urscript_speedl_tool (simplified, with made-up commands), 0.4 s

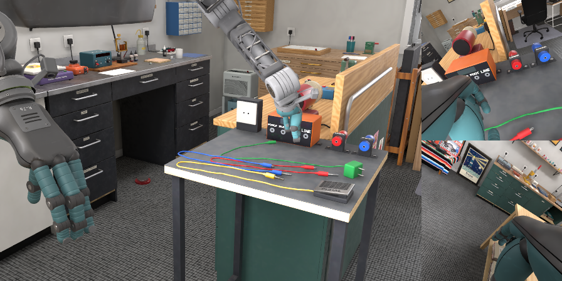R -190 261 482, 0 100 0, 76 0 -66, 96, tips 15 -12 123, 21 106 124, 4 106 125, -13 107 122. L 268 418 1222, 18 98 -4, -23 0 -97, 16, tips 17 -25 107, 17 -68 107, 6 -43 74, -10 -40 66. Base. Camera 508, 0 33 95, 100 -1 0

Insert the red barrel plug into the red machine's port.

right: speedl(in_tool([0.000, 0.000, 0.000, 0.00, 0.00, 0.00]), a=5)
right: rq_move(0)
right: set_thumb([0.000, 0.000, 0.000])
right: set_index([0.000, 0.000, 0.000])
right: set_middle([0.000, 0.000, 0.000])
right: set_ring([0.000, 0.000, 0.000])
left: speedl(in_tool([0.014, 0.003, 0.064, 0.00, 0.00, 0.00]), a=5)
left: rq_move(234)
left: set_thumb([0.002, -0.018, -0.005])
left: set_index([0.003, 0.015, -0.005])
left: set_middle([0.000, 0.000, -0.005])
left: set_ring([0.000, 0.000, -0.005])
set_base([0.000, 0.000, 0.000])
